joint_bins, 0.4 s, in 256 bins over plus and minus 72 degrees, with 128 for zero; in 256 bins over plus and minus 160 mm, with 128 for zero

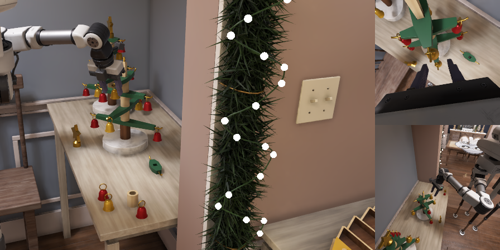R joints -65 92 77 131 102 96 -85, 673 25 262, 35 13 -93, 36 -93 1, 48. Torso joints 671. Base. Camera -274 -1118 800, 70 59 -41, 66 -75 4

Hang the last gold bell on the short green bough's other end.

143 130 140 140 123 127 90 129 128 128 128 128
